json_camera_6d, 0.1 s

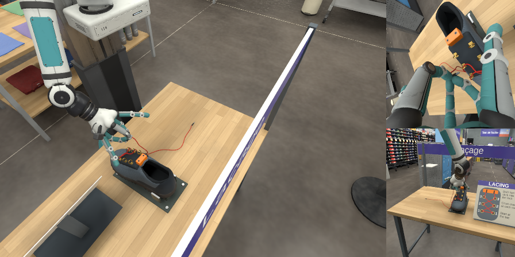R -233 35 787, 63 54 56, -64 -6 77, 1, tips 0 -8 134, 100 -32 140, 7 7 135, -6 6 134, -100 -33 140. Base. Camera 849, 0 -61 -80
{"arm": {"position": [-0.233, 0.035, 0.787], "rotation": [-0.448, 0.839, -0.308, -0.638, -0.059, 0.767], "gripper": 0.001, "thumb": [0.000, -0.008, 0.134], "index": [0.100, -0.032, 0.140], "middle": [0.007, 0.007, 0.135], "ring": [-0.006, 0.006, 0.134], "little": [-0.100, -0.033, 0.140]}, "base": [0.000, 0.000, 0.000]}

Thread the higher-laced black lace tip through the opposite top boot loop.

{"arm": {"position": [-0.233, 0.050, 0.777], "rotation": [-0.621, 0.782, -0.052, -0.407, -0.265, 0.874], "gripper": 0.000, "thumb": [0.000, -0.004, 0.131], "index": [0.104, -0.034, 0.137], "middle": [0.002, 0.003, 0.131], "ring": [-0.002, 0.003, 0.131], "little": [-0.100, -0.033, 0.139]}, "base": [0.000, 0.000, 0.000]}
